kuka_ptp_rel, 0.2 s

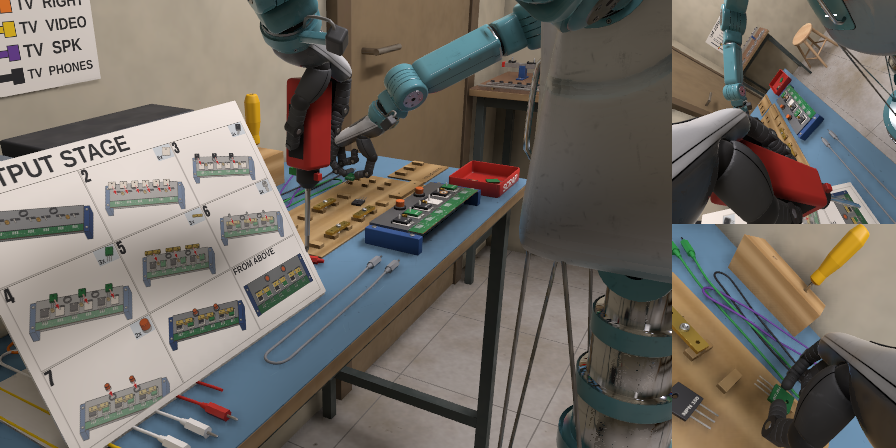R joints 77 21 -104 65 47 -37 57, 619 -115 27, 2 0 -100, 97 25 2, 7, tips 18 31 107, 18 61 108, 7 45 64. L joints 43 101 -42 133 118 -50 -58, 327 303 247, 17 3 -99, -18 98 0, 35, tips 3 -13 123, 22 -62 125, 3 -66 126. Torso joints 343. Base. Camera -214 893 453, 61 -70 -37, -76 -65 -1

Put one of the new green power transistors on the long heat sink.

R: PTP_REL {A1 2.82, A2 1.63, A3 -1.32, A4 4.07, A5 1.04, A6 -1.42, A7 0.99}
R: GRIP(0.0)
L: PTP_REL {A1 0.03, A2 0.07, A3 -0.01, A4 0.05, A5 0.05, A6 0.02, A7 -0.02}
L: GRIP(20.0)
